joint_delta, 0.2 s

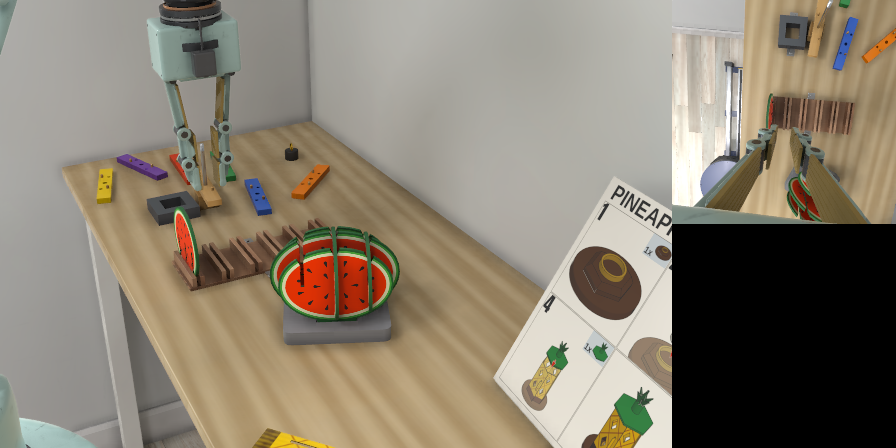R joints 31 49 91 -1 40 -27, 756 -448 187, -1 0 -100, -6 -100 0, 26. Torso joints 244. Base. Camera -503 -76 737, 81 -38 -45, -44 -90 -2

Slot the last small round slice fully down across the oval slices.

R474514484508500495500 B500500500
